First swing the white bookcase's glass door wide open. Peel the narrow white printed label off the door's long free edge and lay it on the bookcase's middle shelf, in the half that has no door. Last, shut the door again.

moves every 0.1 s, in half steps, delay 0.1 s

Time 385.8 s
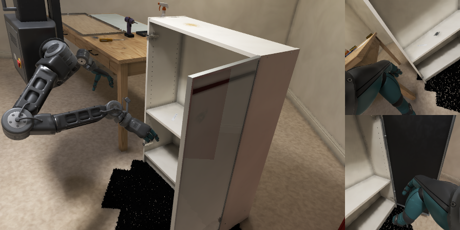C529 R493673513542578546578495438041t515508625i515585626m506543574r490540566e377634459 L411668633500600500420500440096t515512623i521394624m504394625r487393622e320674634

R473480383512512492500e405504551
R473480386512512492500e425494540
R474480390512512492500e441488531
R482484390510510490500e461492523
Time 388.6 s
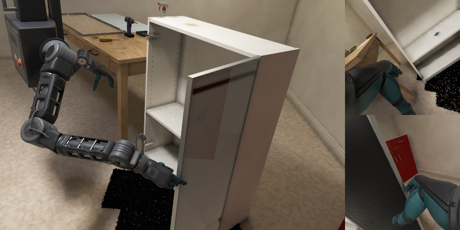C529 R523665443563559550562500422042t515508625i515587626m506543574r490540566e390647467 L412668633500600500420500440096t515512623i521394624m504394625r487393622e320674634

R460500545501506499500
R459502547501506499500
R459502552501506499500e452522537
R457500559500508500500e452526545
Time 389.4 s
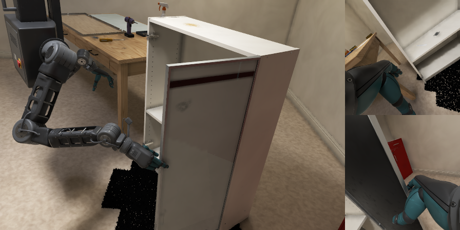C529 R505666469570557542552500415042t515508625i515586626m506543574r490540566e371660488 L412668633500600500420500440096t515512623i521394624m504394625r487393622e320674634

R460502609501514499500e457526589
R467500608501514499500e456506561
R474500609501512499500e462498544
R479500613500514497500i500501501e474502546
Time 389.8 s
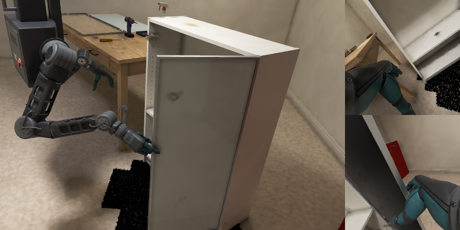C529 R498666491575556536543500410041t515508625i515585625m506543574r490540566e363664504 L412668633500600500420500440096t515512623i521394624m504394625r487393622e320674634

R486502614500514497500e487506542
R495500614500514497500e500510533
R503500615501514499500e519514523
R509500615501514499500i500498500e536518515
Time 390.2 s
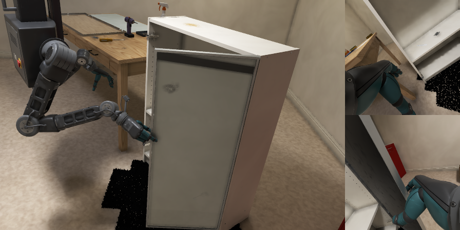C529 R496666511579554529535500406042t515508625i515586626m506543574r490540566e361665510 L412668633500600500420500440096t515512623i521394624m504394625r487393622e320674634

R515498615501514499500i500499500e556524505
R520500612500512497500e577528497
R529500613499512499500e599528498
R534500613499512499500e617526505
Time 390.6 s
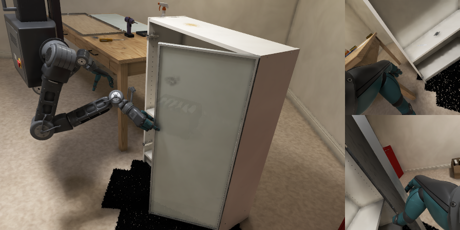C529 R500666536582553521524500403041t515508625i515586626m506543574r490540566e376671512 L412669633500600500420500440096t515512623i521394624m504394625r487393622e320674634

R540498607501512499500e628518511
R542500600501512499500e631510517
R545500592501512499500e631500520
R545500586500510500500e625492528
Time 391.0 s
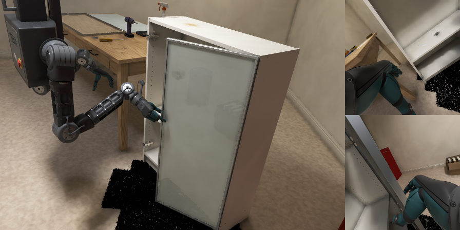C529 R508666556585552513515500401041t515508625i515585626m506543574r490540566e402673516 L412668633500600500420500440096t515512623i521394624m504394625r487393622e320674634

R547500577500510500500e596490547
R544500568500510500500e566490564
R542502562501508499500e546490569
R538502555501506499500
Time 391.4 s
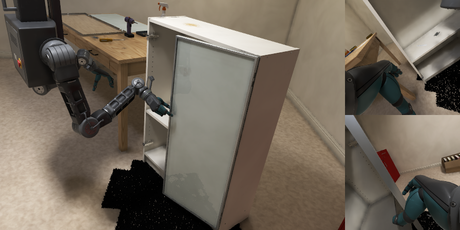C529 R517665570586551506508500400041t515508625i515585626m506543574r490540566e418671527 L412668633500600500420500440096t515512623i521394624m504394625r487393622e320674634

R534502542500504500500
R530500532500504500500
R527500526500504500500
R523500525500504500500
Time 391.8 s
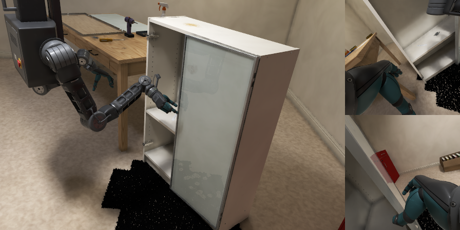C529 R524666577586550504504500400041t515508625i515585626m506543574r490540566e424669537 L412668633500600500420500440096t515512623i521394624m504394625r487393622e320674634

R523500525500504500500
R523500525
R525500523501504499500
R523500522
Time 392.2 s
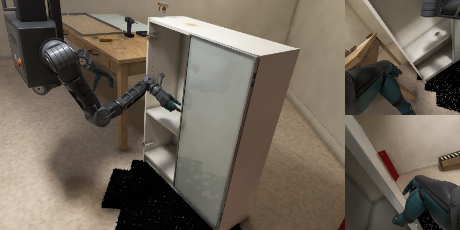C529 R528666581586550502502500400041t515508625i515585626m506543574r490540566e426667541 L412668633500600500420500440096t515512623i521394624m504394625r487393622e320674634

R518500519500502500500
R512500513500502500500
hold
R501500501
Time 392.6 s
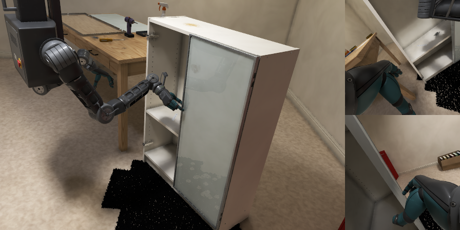C529 R531666585587550500500500400041t515508625i515586626m506543574r490540566e430664547 L412668633500600500420500440096t515512623i521394624m504394625r487393622e320674634

hold
hold
R492498497t500492500i500508500
R479494492t500490500i500511500
R455490484e478516474
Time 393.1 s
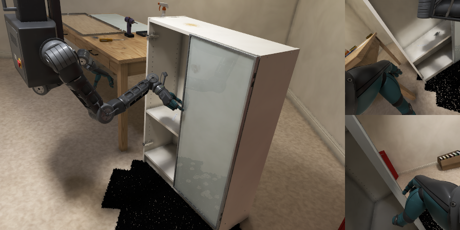C529 R529665584587550500500500400051t515502625i515592626m506543574r490540566e428665546 L412668633500600500420500440096t515512623i521394624m504394625r487393622e320674634

R436484478e469520466
R419480472e457524460
R412478470e452524460
R416478472i500499500
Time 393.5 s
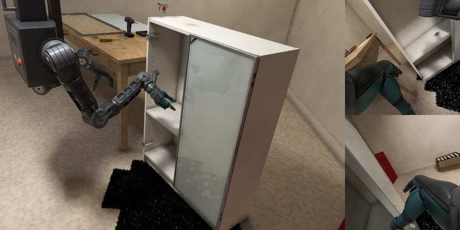C529 R514661579587550500500500400057t515498625i515596626m506543574r490540566e421669538 L412668633500600500420500440096t515512623i521394624m504394625r487393622e320674634

R426480476
R447484481
R465490489
R483496494
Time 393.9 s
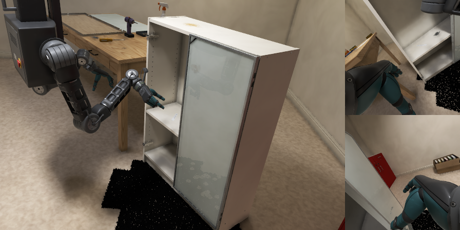C529 R503658575587550500500500400056t515498625i515595626m506543574r490540566e415672534 L412668633500600500420500440096t515512623i521394624m504394625r487393622e320674634

hold
hold
hold
hold
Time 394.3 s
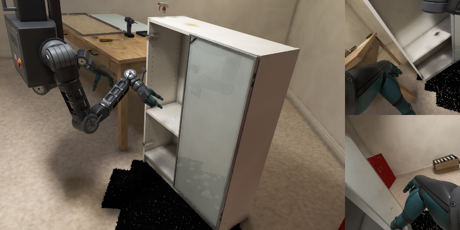C529 R502658575587550500500500400056t515498625i515595626m506543574r490540566e413672533 L412668633500600500420500440096t515512623i521394624m504394625r487393622e320674634

hold
hold
hold
hold
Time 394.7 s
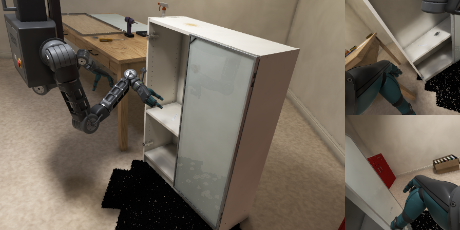C529 R502658575587550500500500400056t515498625i515595626m506543574r490540566e413672533 L412668633500600500420500440096t515512623i521394624m504394625r487393622e320674634

hold
hold
hold
hold
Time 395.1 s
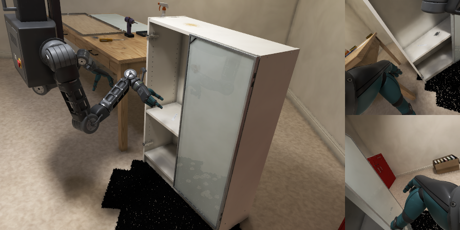C529 R502658575587550500500500400056t515498625i515595626m506543574r490540566e413672533 L412668633500600500420500440096t515512623i521394624m504394625r487393622e320674634

done
